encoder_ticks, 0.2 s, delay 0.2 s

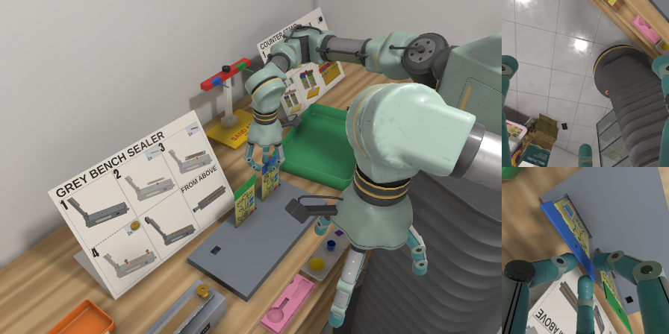R joints 45 74 -48 122 -139 116 132, 368 -394 152, 0 0 -100, 60 80 0, 20, tips 0 -18 146, 15 9 145, -16 9 145. L joints 117 22 -97 78 -108 122 -75, 533 108 413, 0 0 -100, 0 -100 0, 142, tips 0 82 147, 71 -41 147, -71 -41 147. Torso joints 418. Base. Camera 823 329 892, -37 -65 -66, -86 51 -1
2565,2892,1506,3440,466,3371,3545,20,0,-18,146,15,9,145,-16,9,145,3379,2293,948,2934,816,3436,1191,142,0,82,147,71,-41,147,-71,-41,147,418,0,0,2048

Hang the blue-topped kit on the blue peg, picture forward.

2564,2892,1506,3440,466,3370,3545,15,0,-14,147,13,8,147,-14,8,147,3379,2293,948,2935,816,3436,1191,142,0,82,147,71,-41,147,-71,-41,147,418,0,0,2048
